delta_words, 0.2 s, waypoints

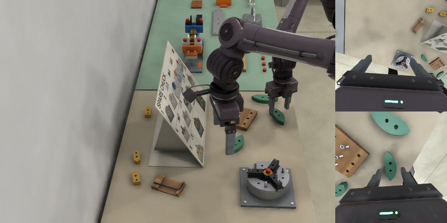R 366 1114 1446, 0 100 0, 94 0 35, 55. L 100 794 928, 0 100 0, -16 0 99, 110. Base. Camera 1161, -3 61 79, 100 5 0

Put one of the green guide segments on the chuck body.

R left 1 down 27 tipaway 0 L right 0 B500500500
